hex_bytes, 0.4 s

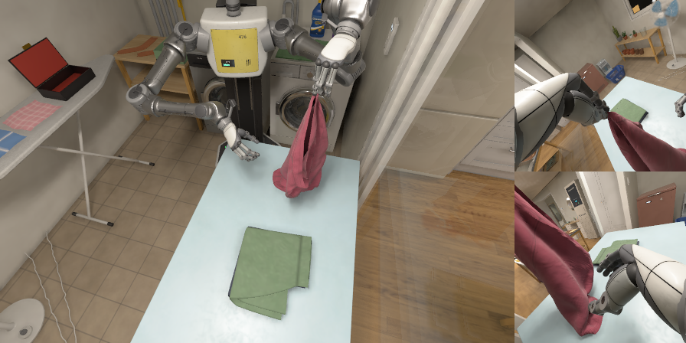R -35 764 707, 82 57 -5, -6 0 -100, 64, tips 12 11 134, 25 91 136, 6 91 135, -11 92 131. L 166 437 623, -11 97 -20, 54 23 81, 0, tips 18 -48 134, 27 -57 137, 7 -51 133, -11 -51 131. Base. Camera 986, -3 80 61, 100 4 0

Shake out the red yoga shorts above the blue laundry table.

8008008008008008006118008008008008008008008008008008008007EB7D27F47B1869A91FFF800800800800800800800800800800800800800800800
